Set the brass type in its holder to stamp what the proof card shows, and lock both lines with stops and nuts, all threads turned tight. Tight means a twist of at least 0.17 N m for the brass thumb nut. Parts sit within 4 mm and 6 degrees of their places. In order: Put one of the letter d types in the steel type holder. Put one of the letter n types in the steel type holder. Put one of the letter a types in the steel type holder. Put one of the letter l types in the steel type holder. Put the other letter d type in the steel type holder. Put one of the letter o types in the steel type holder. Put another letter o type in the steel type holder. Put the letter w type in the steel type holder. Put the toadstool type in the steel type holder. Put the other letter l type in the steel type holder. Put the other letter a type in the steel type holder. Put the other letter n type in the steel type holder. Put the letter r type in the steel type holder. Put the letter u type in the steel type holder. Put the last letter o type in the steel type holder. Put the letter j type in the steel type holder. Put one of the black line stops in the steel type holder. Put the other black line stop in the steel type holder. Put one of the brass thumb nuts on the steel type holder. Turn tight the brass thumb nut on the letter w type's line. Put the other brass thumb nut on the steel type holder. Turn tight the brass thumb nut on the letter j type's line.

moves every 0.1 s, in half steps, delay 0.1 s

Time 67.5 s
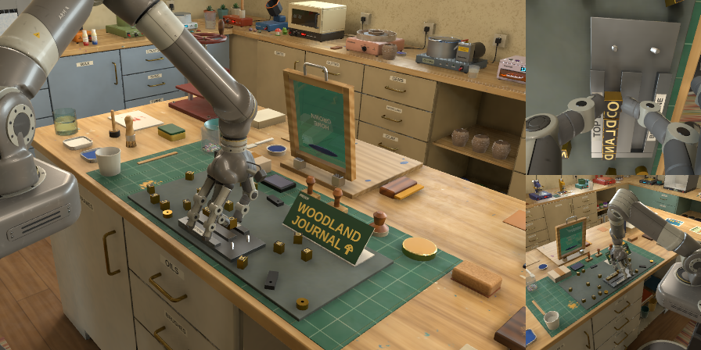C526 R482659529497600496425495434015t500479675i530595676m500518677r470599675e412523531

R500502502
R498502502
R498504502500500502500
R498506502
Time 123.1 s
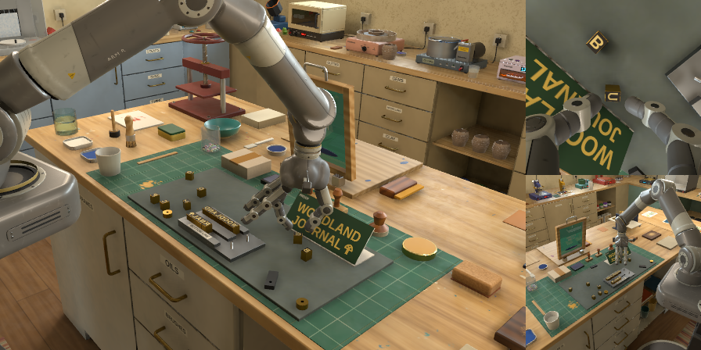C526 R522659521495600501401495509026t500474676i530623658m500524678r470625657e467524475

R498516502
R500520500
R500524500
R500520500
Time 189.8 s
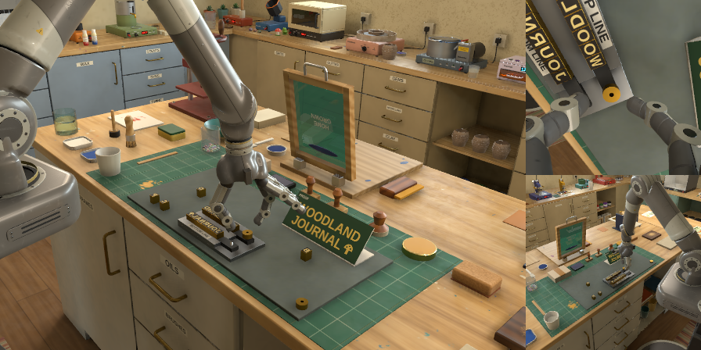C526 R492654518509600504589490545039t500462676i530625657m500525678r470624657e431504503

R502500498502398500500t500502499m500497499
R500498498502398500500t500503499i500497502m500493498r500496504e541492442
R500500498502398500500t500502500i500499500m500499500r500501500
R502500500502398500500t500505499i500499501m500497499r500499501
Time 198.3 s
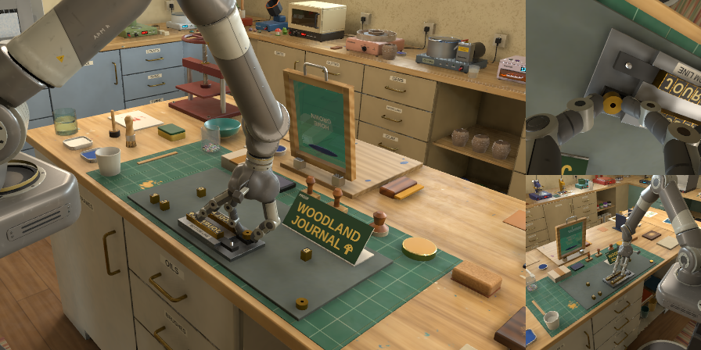C526 R492662518489599509424485564018t500478676i530611667m500519678r470611668e456510479

R498498500500614500500i500492505r500495503
R498498500500616500500i500492505r500499501
R498498500500616500500i500492504r500498501
R498498502500614500500e455490557
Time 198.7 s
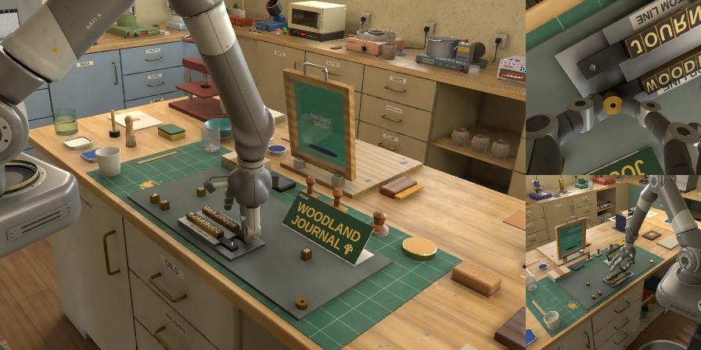C526 R492662518500599515502485599018t500478676i530602673m500519678r470606672e449507486

R498500502500614500500i500496502m500479491r500499500
R498498502500614498500i500496501r500499500
R500498502500610498500i500497501r500498501
R500500502498604500500r500496502
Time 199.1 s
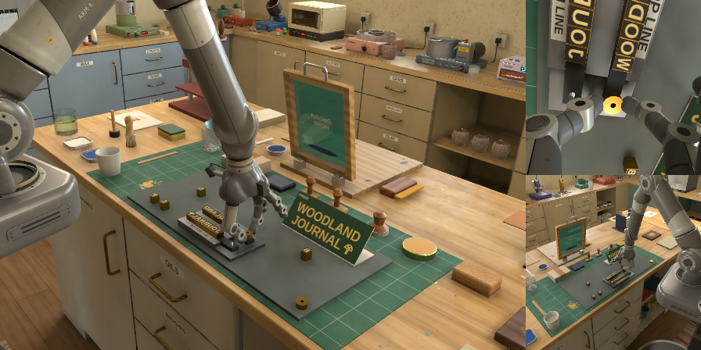C526 R492662518511599509577485562018t500478676i530595676m500519678r470603673e438507501

R500500502498594500500
R502498502500586498500
R502498500500558498500r500497501
R502498500500524498500
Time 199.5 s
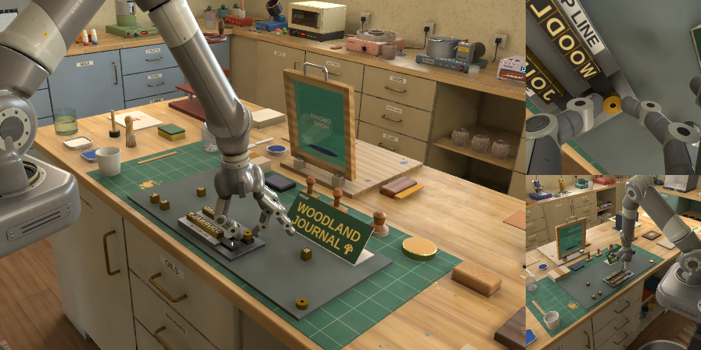C526 R492662518515599500599485499018t500478676i530594676m500519678r470599675e426512516

hold
Rr500497501
Rt500514495m500482492r500498501
Rt500506498m500492497r500499500
R502498500500496500500t500499500m500501500r500502499
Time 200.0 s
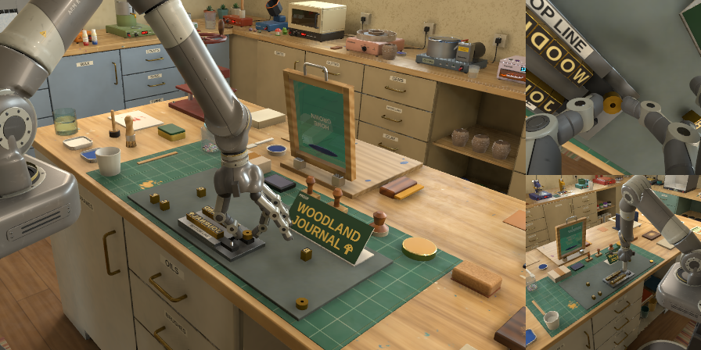C526 R492662518515599499599485493018t500477676i530594676m500519678r470595676e425512517

R502496498498474500500t500498500m500502500r500502499
R500496498498442500500t500497500m500503500
R500496498500418502500m500503500
R502496496500402502500e560474419
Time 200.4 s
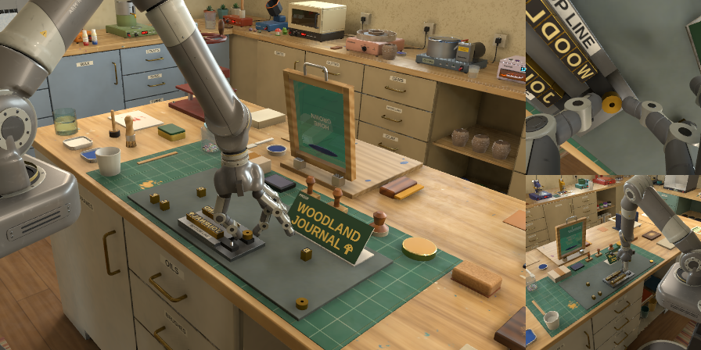C526 R492661518515599503596485522024t500474676i530594676m500521678r470597675e432508508

R502496498500392502500i500507497m500502500r500507497
R500498500502388502500
R500498500502386502500i500515492m500501500r500514492
R502498500502384500500i500516490m500501500r500515490
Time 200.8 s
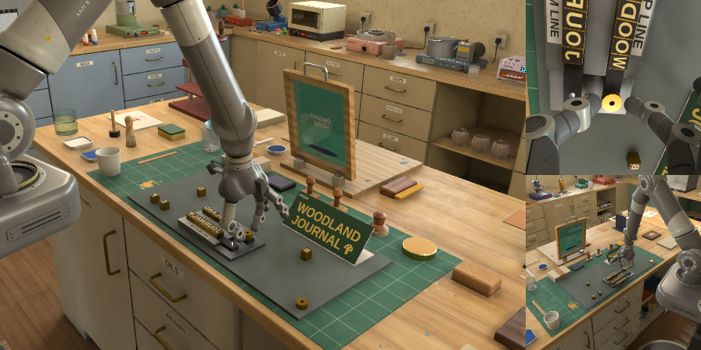C526 R492661518508599512549486586027t500473676i530600674m500523678r470603673e444505491

R500500500502384500500i500516489r500515489e543510448
R500500500500384502500i500513491r500512491
R502500500500384502500i500509493r500509493
R502502500500386502500i500506495
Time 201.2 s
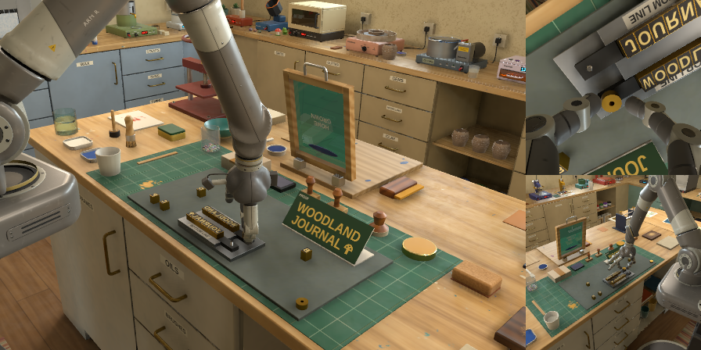C526 R492661518495599513464486592027t500473676i530619661m500524678r470620661e453508481

R502502500500386500500i500503497
R500504502500386500500i500503498
R500504502500394500500r500501499
R500506500500408500500e512518505
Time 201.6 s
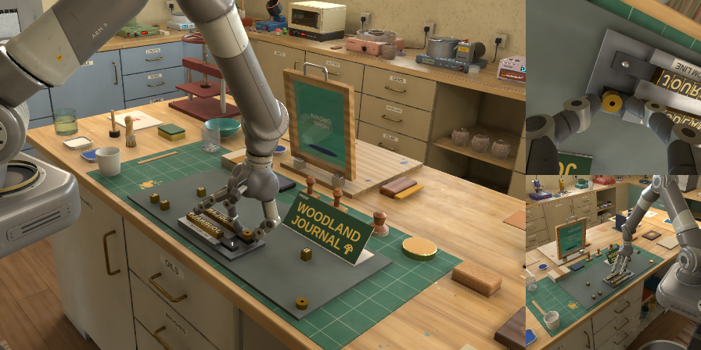C526 R492661518486599505406486531028t500473676i530625657m500524678r470623658e459512477

R500506500500436500500r500501499
R498502502498472500500
hold
hold
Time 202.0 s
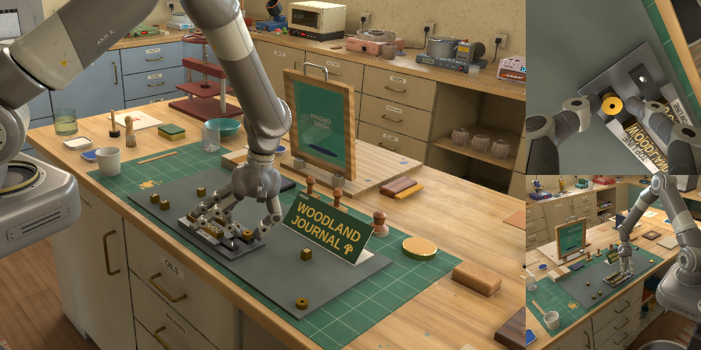C526 R492662518485599499401485493028t500473676i530624657m500524678r470624657e459514478

hold
Rt500506500m500495500
R500500500502502500500
hold
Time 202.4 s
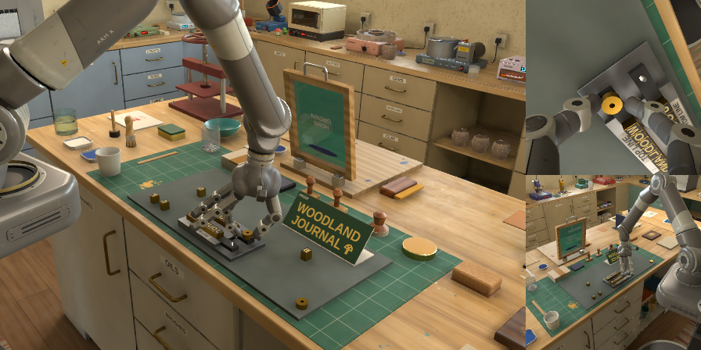C526 R492662518486599499401486494022t500476676i530624657m500521678r470624657e459514478

R498500500500502500500t500500499m500495500
R498500500500504500500t500504498m500495498
R498500500500508500500t500510496i500497503m500488495r500495505
R500500500500532500500t500516494i500493506m500481492r500493506
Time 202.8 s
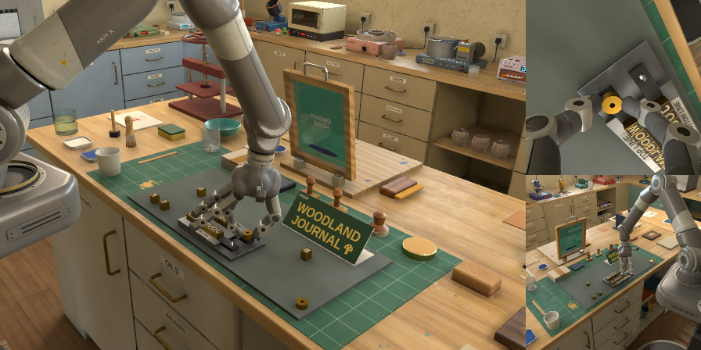C526 R492662518486599500401486498019t500476676i530624658m500519678r470624658e459514478

R500500500500562500500t500517494i500491508m500480492r500493506
R498500498500588500500i500492506r500492506
R498498498500606500500t500515495i500492506r500492506
R498498500500614502500i500493505r500492506
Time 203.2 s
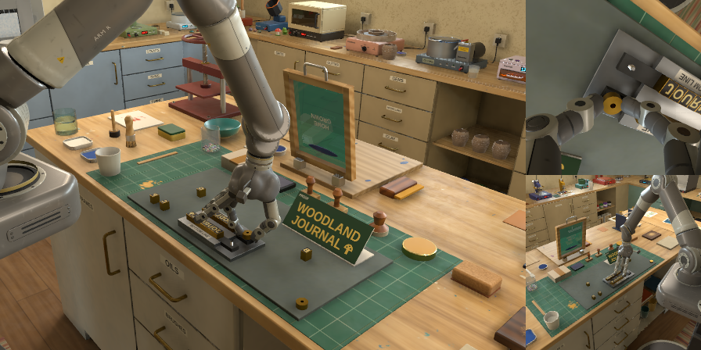C526 R492662518488599508418486556017t500478676i530611668m500519677r470614666e457511479

R498500500500616500500r500492505
R498500500500616500500r500492505
R498498500500616500500e466482536
R498498500500616500500i500502499r500493504
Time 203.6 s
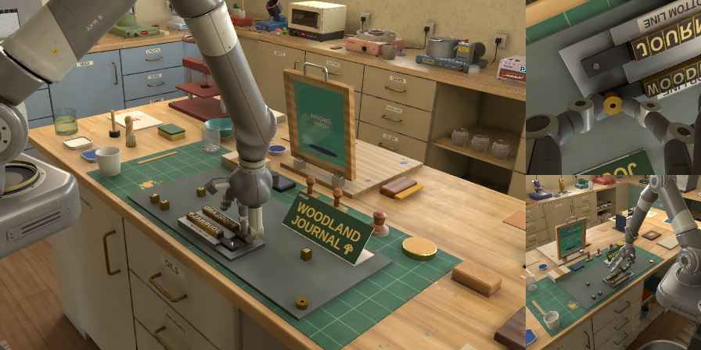C526 R492662518498599514493486599017t500478676i530606671m500519678r470605672e451507484

R498500502500616498500
R498500502500616498500
R500500502500614500500r500497501
R500500502500608500500e441510583
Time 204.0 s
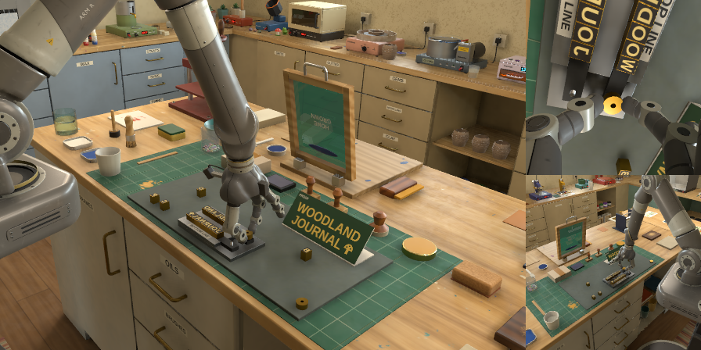C526 R492662518510599510572486568017t500478676i530608670m500519678r470600674e441506497

R500500502500602500500r500497501
R502500502498594498500r500496502
R502500500498584498500
R502498500500554498500
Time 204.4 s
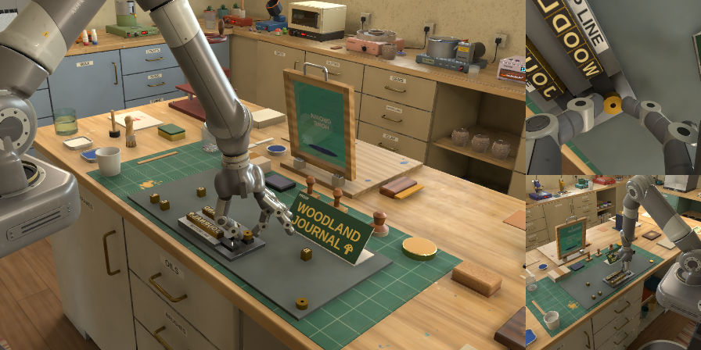C526 R492662518514599500599486503017t500478676i530608670m500519678r470596676e427511515

R502498500500520500500
R502500498500504500500
hold
R500500500500500500500
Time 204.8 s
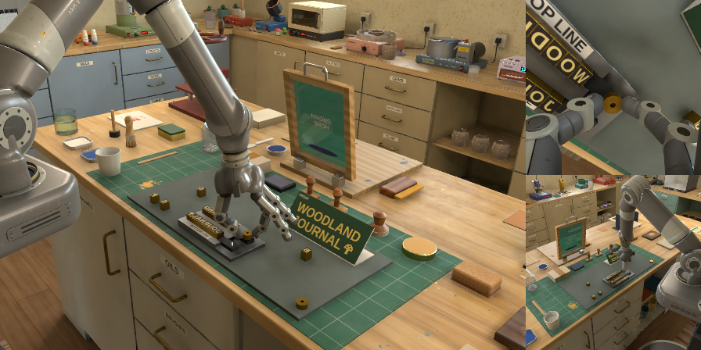C526 R492662518515599499599485494017t500478676i530608670m500519678r470595677e425512518

hold
hold
hold
hold
R502500500500498500500t500507497m500490496
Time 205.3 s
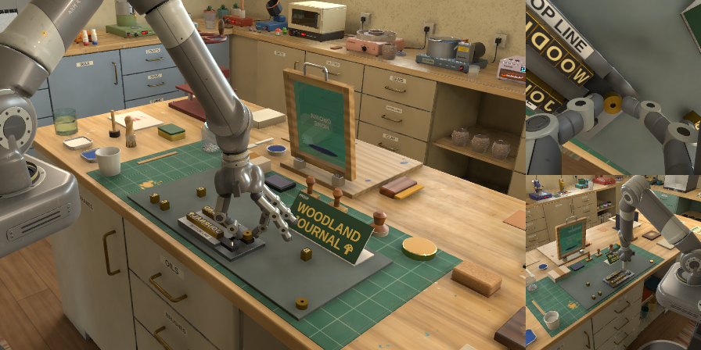C526 R492662518514599499599486494017t500478676i530608670m500519678r470595677e426512518

R502498498500492498500t500499500m500499500
R502496498500468498500t500498500m500501500
R502496498500440500500t500498500m500503500
R502494498500416500500t500497500m500504500
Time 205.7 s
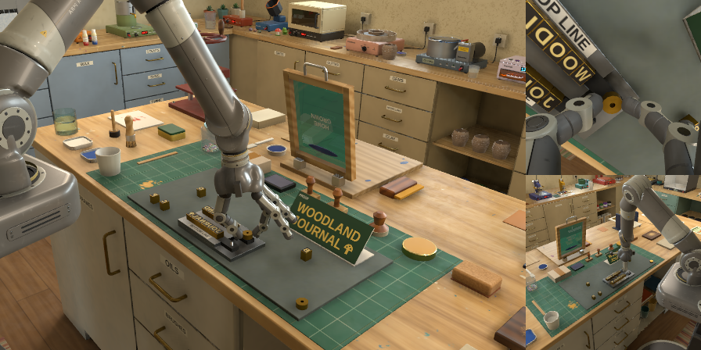C526 R492662518515599502598485511021t500475676i530608670m500520678r470595677e430509512

R500494498500400500500
R500496498500392500500m500502500
R500498500502390502500i500504497m500501500r500507496
R502498500502388502500i500509494m500501500r500517491
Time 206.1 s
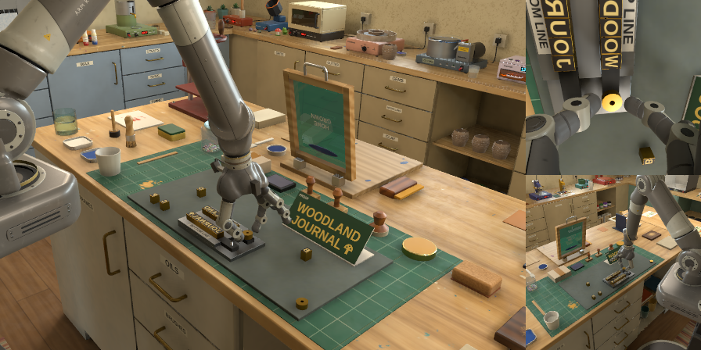C526 R492661518510599511564486576027t500473676i530608670m500523678r470595677e442505494

R502500500500386500500i500509493r500520488e545506441
R500500500500384500500i500509493r500516490
R500500502500384502500i500509492r500513490
R502500500500386502500r500510492e534518466
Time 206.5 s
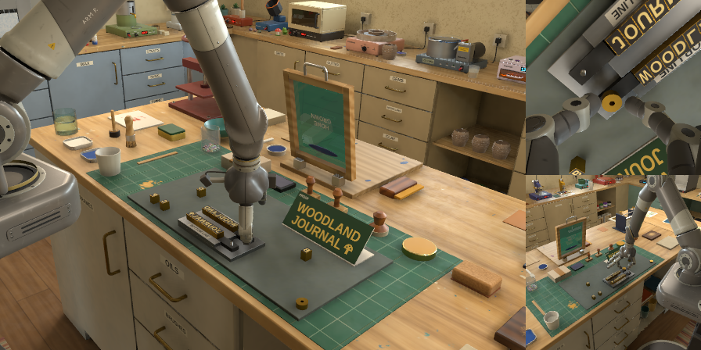C526 R492661518498599514482486597028t500473676i530616664m500524678r470615665e452507482

R502500498500386502500i500505496r500507494
R500502502500384502500i500505496r500504496
R500504502500386500500i500505496
R502506500500398500500e518518499
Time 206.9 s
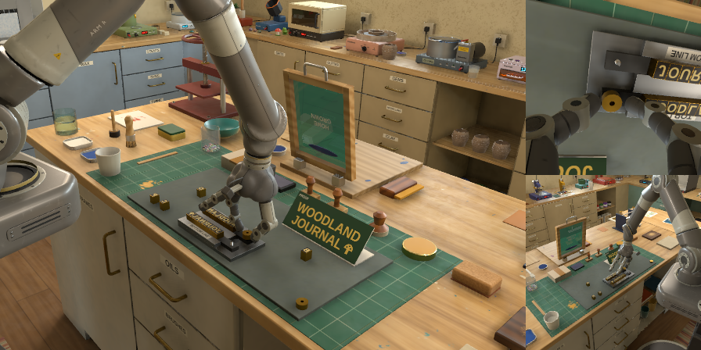C526 R492661518487599507413485548028t500473676i530622659m500524678r470623658e458512477

R500506500500416500500r500501499
R500504502500446500500
hold
R500500500500498500500
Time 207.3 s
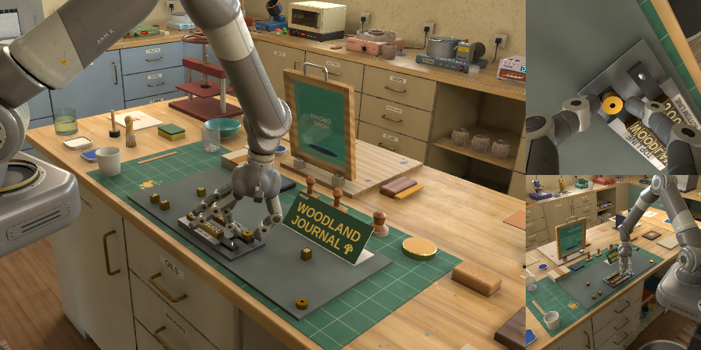C526 R492662518485599499401485497028t500473676i530625657m500524678r470624657e460514477

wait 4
R498500500
hold
hold
Rt500503500m500498500
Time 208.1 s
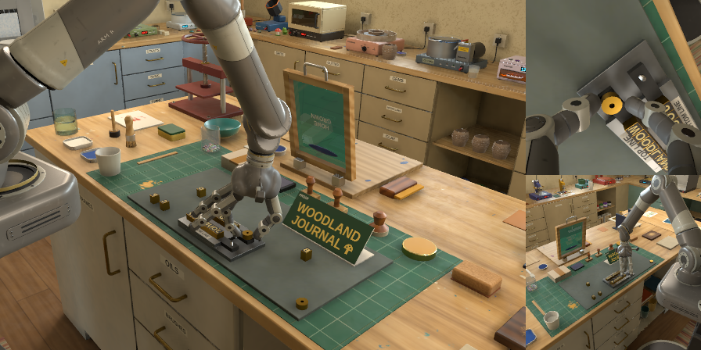C526 R492662518485599500401485497028t500473676i530625657m500524678r470624657e460514478

R500500500500502500500t500506500m500495500
hold
R500500500500502500500t500501500m500495500
Rm500495500
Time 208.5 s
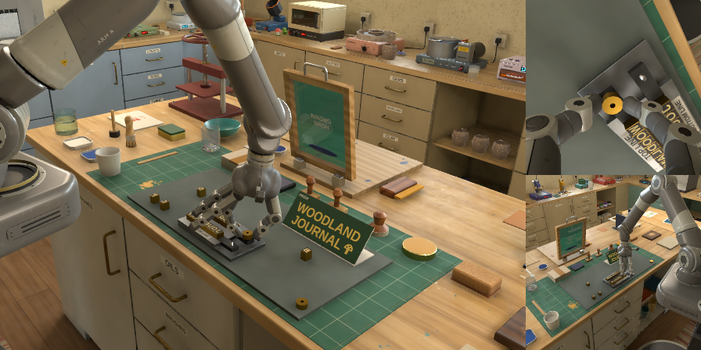C526 R492662518486599500401486498021t500476677i530625657m500520678r470624657e460514478

R498500500500508500500t500505498i500499501m500495498r500500501
R498500500500532500500t500512496i500495504m500488495r500497503
R500500498500558500500t500517494i500493506m500481491r500493506
R498500498500586500500t500517494i500493506m500480491r500493506
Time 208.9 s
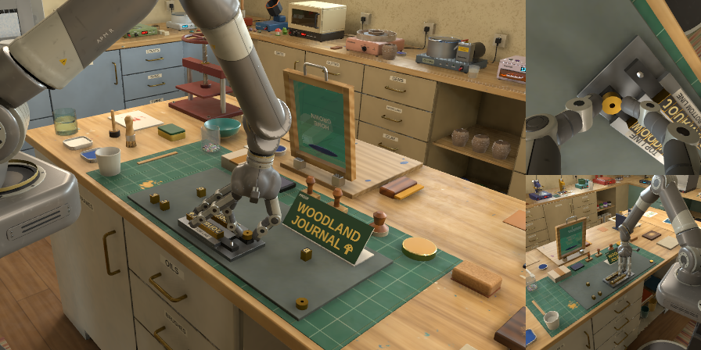C526 R492662518486599503403486522018t500477676i530621660m500518678r470622659e459513478

R498500498500606500500i500492506m500479491r500492506
R498500500500614500500i500492506r500492506e477482515
R498500500502616500500i500492506r500492506
R498498500502616500500i500492505r500492505
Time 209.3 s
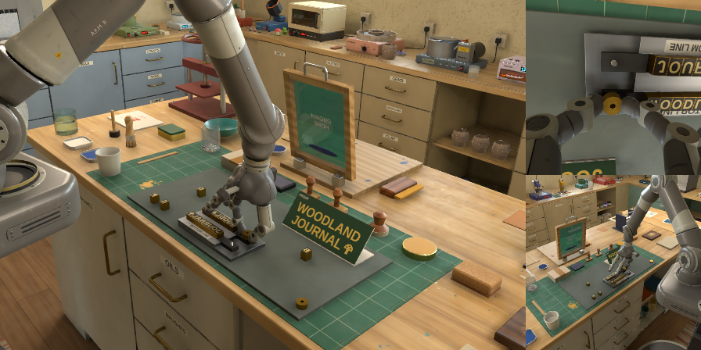C526 R492662518493599513452486587017t500478676i530612667m500518678r470612667e454509480

R498498500500616500500i500492505r500492505
R498500500500614500500r500492505e461486548
R498500500500616500500i500494503r500492505
R498500500500616500500r500492504
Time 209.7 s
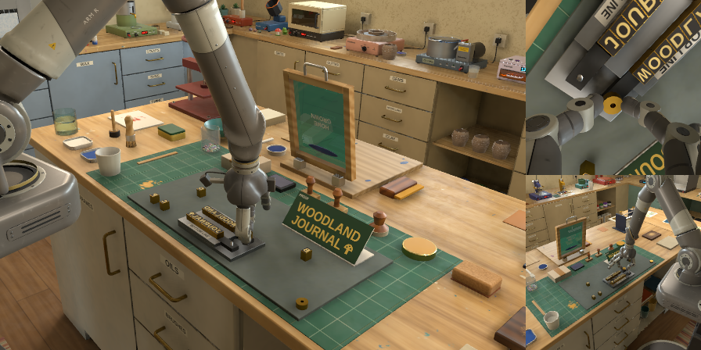C526 R492662518505599513537486592017t500478676i530604672m500518678r470603673e446506490

R498500500500614500500i500495502r500495502
R500500500500608500500i500495502r500497501
R500500502500602500500i500495502r500496501
R500500500498592498500
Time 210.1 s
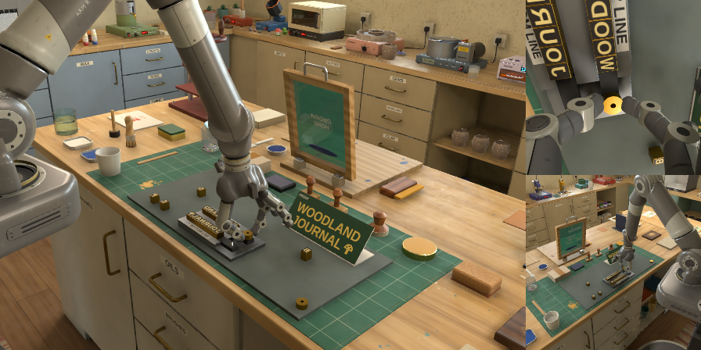C526 R492662518513599505593486534017t500478676i530597675m500519678r470597675e434508506

R500498500498580498500e436530580
R500498500500554498500
hold
R502500498500504500500
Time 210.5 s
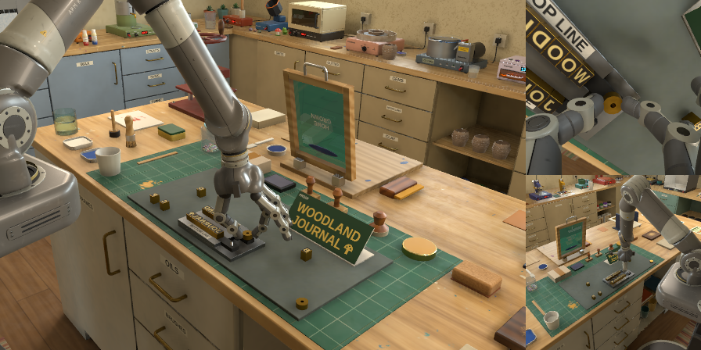C526 R492662518515599499599485494017t500478676i530596676m500519678r470594676e426512517

hold
hold
R502500500500498500500t500513495m500481492
R502498500500492500500t500506498m500491497
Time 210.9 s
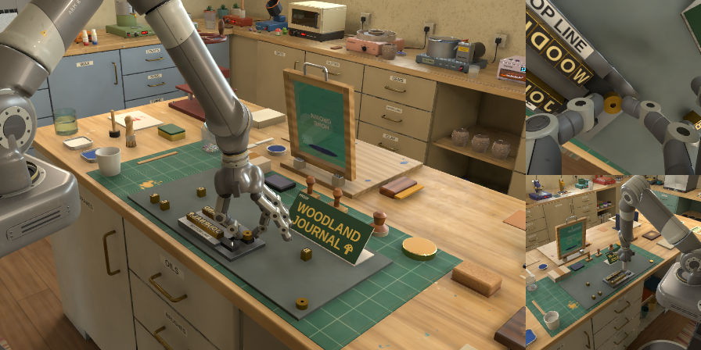C526 R492662518514599499599486494017t500478676i530596676m500519678r470594676e426512518

R500496498500468498500t500499500m500501500
R500494498500442498500t500498500m500502500
R500494498500418500500t500497500m500503500
R502494498500402502500t500497500m500503500
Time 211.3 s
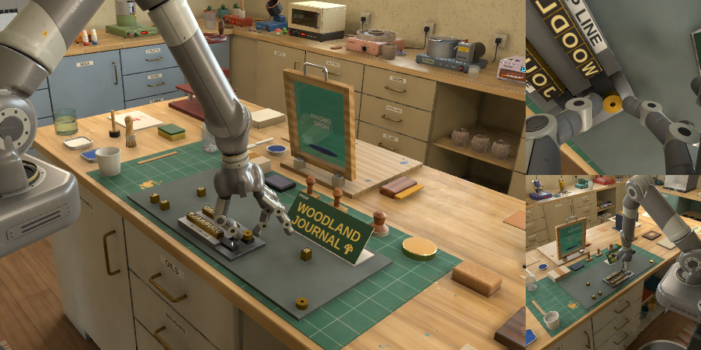C526 R492661518514599504593485533023t500475676i530596676m500521678r470594676e433508508

R502496500502394502500i500504498m500503500r500504498
R500498500502390500500i500507497r500507497
R500498500502388500500i500517490r500515492e548500431
R502498502500386502500i500519488r500521488
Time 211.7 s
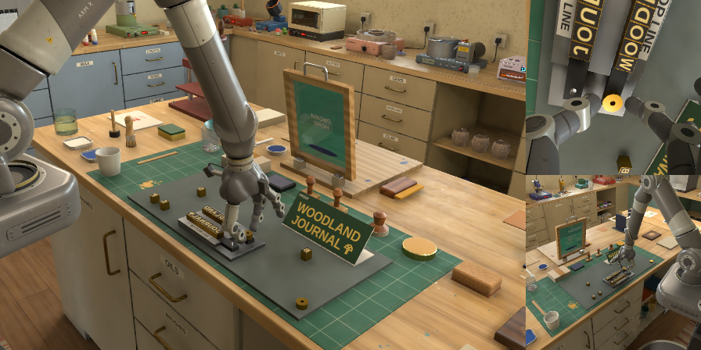C526 R492661518506599514538485591028t500473676i530603672m500524678r470601673e445505491

R500500500500384502500i500518488r500519488
R502500500500384500500i500513491r500515490
R502500500500386500500i500508494r500508493
R500502500500386502500r500505496
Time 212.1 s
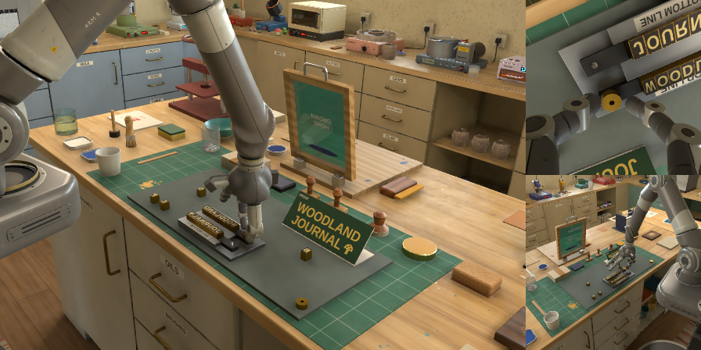C526 R492661518494599513453486587028t500473676i530623659m500524678r470622660e453508481

R500502500500386502500i500502498
R502504500500386502500e524522491
R500506502500398500500
R500506502500418500500i500502498
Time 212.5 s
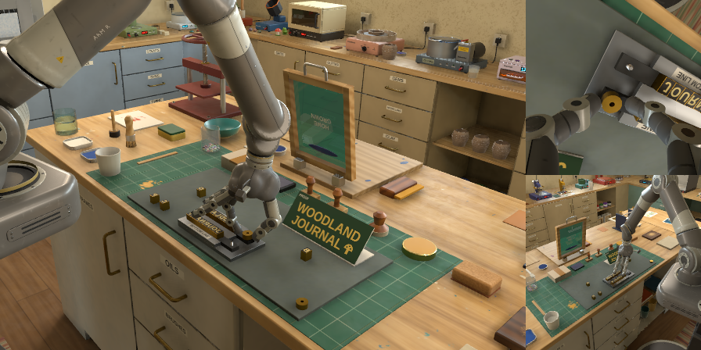C526 R492662518486599503404485522028t500473676i530622659m500524678r470624657e458513478

R500504500500450500500i500503497r500500499
R500502500500482500500
Rr500501499
R498500500500500500500
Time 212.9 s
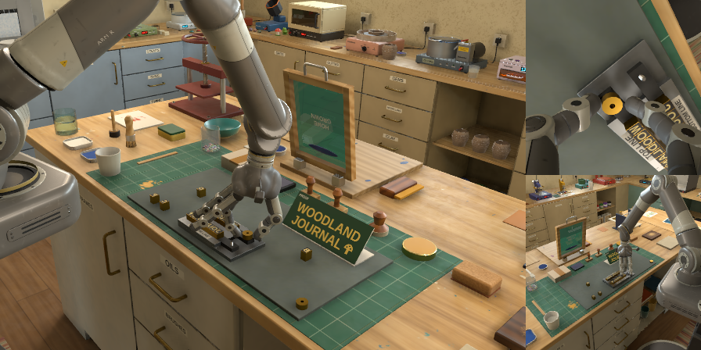C526 R492662518485599500401485500028t500473676i530622659m500524678r470621661e459514478

Rr500503497
R500500500t500501500i500503497m500498500r500503497
R500500500500502500500m500494500
hold
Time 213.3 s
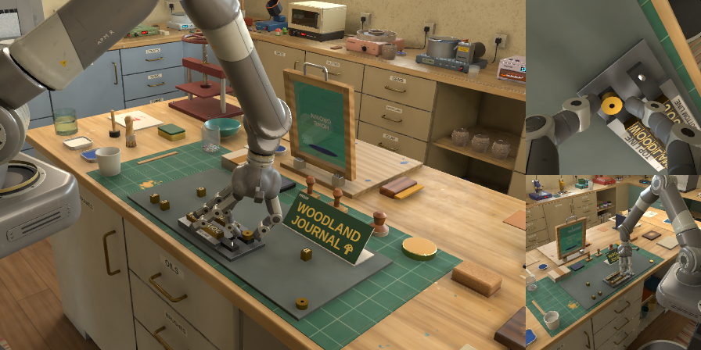C526 R492662518485599500401485500026t500473676i530622660m500522678r470621661e459514478

R500500500500502500500i500503497m500494500
R500500500500504500500m500494500
Rt500503499i500503497m500496498
R500500500500502500500t500508498i500501499m500490496r500501499
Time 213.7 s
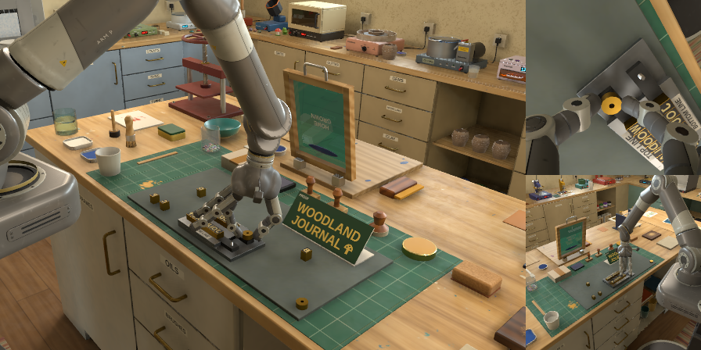C526 R492662518485599500401485502021t500474676i530621660m500518679r470621661e459514478

R500500500500520500500t500513496i500498502m500482492r500498502
R500500500500548500500t500515495i500494505m500479491r500494505
R500500500500578500500i500492506r500493506
R500498498500600500500t500514495i500492506m500478490r500492506
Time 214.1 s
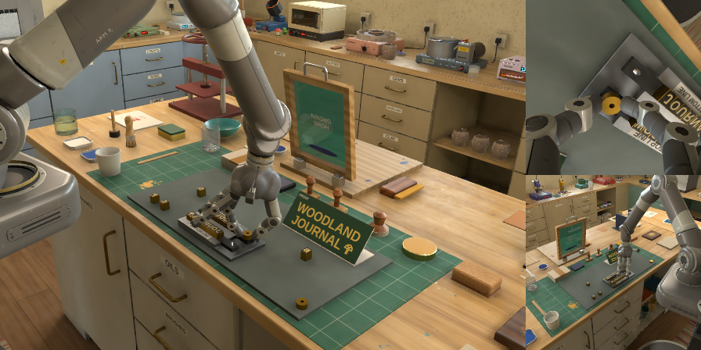C526 R492662518486599505408485535018t500476676i530615665m500517678r470615665e458513478

R500498500500612500500i500494504r500494504
R500498500500616500500i500495504r500495504e473480522
R498498498500616500500
R498498500500614500500i500495503r500495503
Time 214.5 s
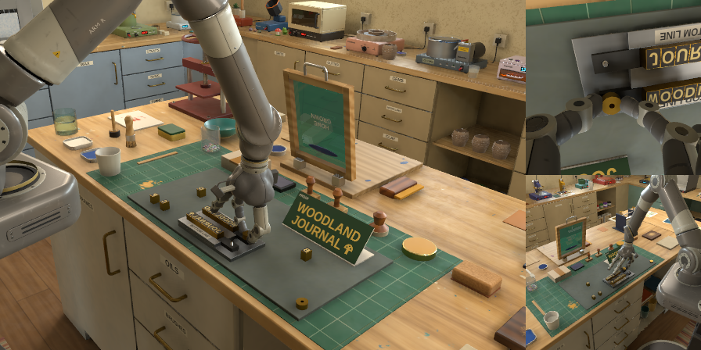C526 R492662518495599514468486594017t500476676i530609670m500517678r470609670e453508482

R500498498500614500500i500497502r500497502
R498500498500616500500
R498500500500614500500i500498501r500498501e453494563
R498498500500612500500i500499500r500499500
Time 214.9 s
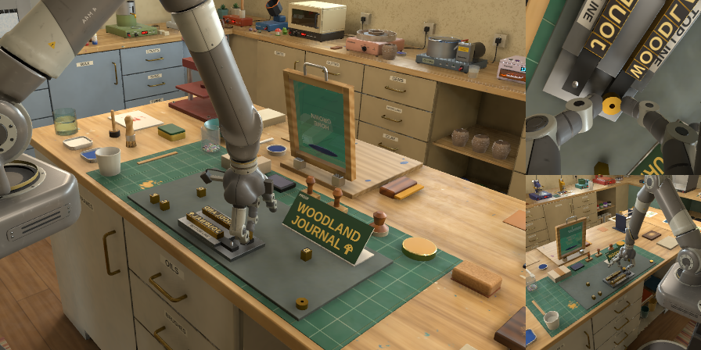C526 R492662518507599513552485584017t500477675i530605672m500517678r470605672e444506493

R498498500500608500500
R498500498498602500500i500498501r500498501
R498500498498596500500i500495502r500495502
R498498500498584498500
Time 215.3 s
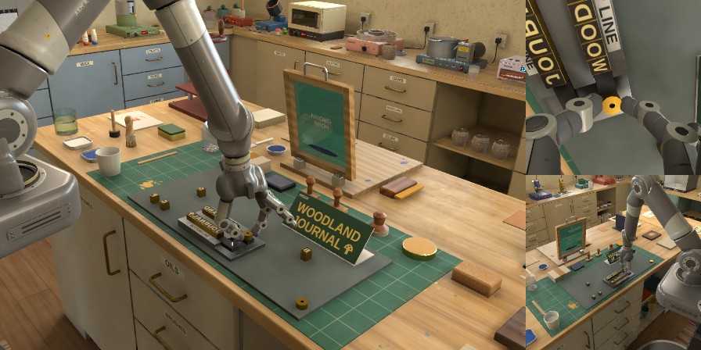C526 R492662518514599504596486522017t500477675i530602673m500517678r470602673e432509510

R500498500500562498500i500496502r500496502
R500498498500530500500i500495502r500495502
R500498498500508500500
hold
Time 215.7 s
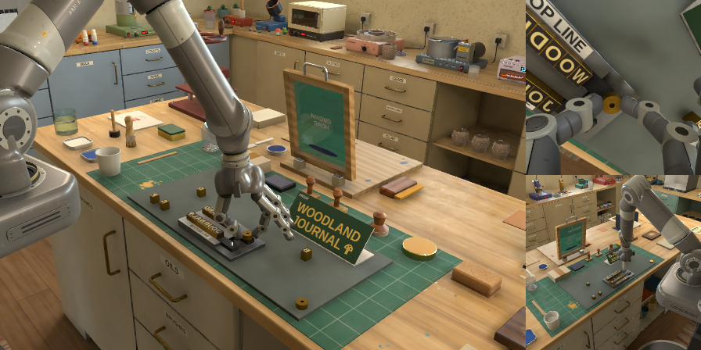C526 R492662518514599500599486494017t500477675i530596676m500517678r470596676e426512517

hold
Rt500508497m500486495
R500498498500494500500t500501499m500497499
R500496498500472500500t500499500i500501500m500501500r500501500
R498494498500448500500t500498500m500502500
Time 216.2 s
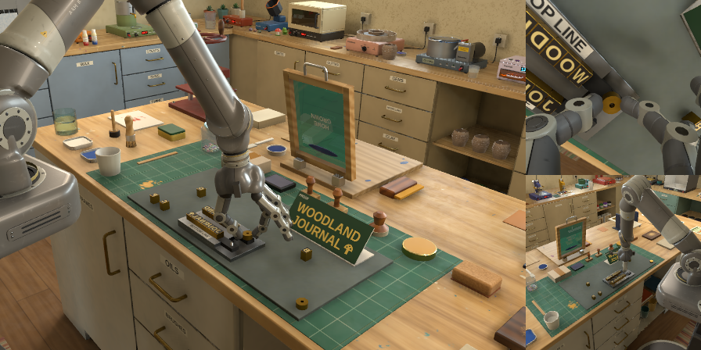C526 R492662518514599500599486499019t500476676i530595676m500518678r470595676e428511515

R500494498500422500500t500497500m500503499
R500494500500404500500t500497500e554474425
R500496500500394500500m500502499
R500498500502390500500t500500499i500503498m500503500r500503498
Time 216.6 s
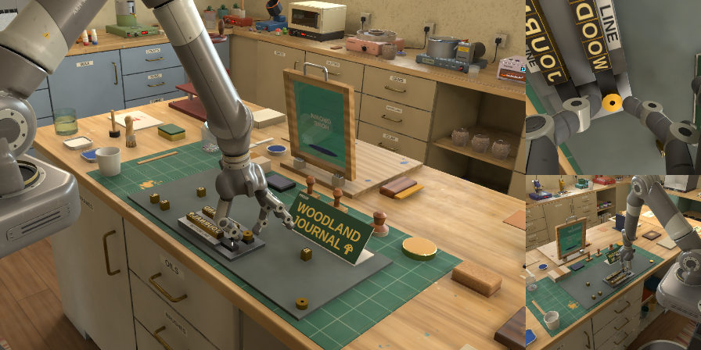C526 R492661518512599508581486557025t500473676i530596676m500521678r470596676e438506499

R502500500502388502500t500501500i500515491r500515491
R504498500500386502500i500521487r500519489e547506439
R500500500500386500500i500520488r500520488
R500500500502386500500i500515490r500515489
